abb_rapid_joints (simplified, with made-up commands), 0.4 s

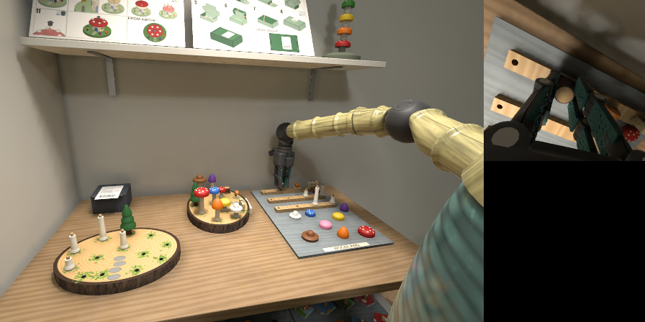R joints 105 30 50 51 -59 -74 12, 987 -394 60, 0 1 -100, 0 -100 -1, 24. Torso joints 598. Base. Camera 99 239 480, 86 -42 -29, -42 -90 4
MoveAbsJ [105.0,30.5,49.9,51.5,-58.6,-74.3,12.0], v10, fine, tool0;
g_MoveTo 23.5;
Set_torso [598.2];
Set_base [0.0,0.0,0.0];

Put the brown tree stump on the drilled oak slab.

MoveAbsJ [110.4,30.9,50.6,54.8,-58.6,-78.3,14.6], v200, fine, tool0;
g_MoveTo 0.1;
Set_base [-0.1,0.0,0.0];
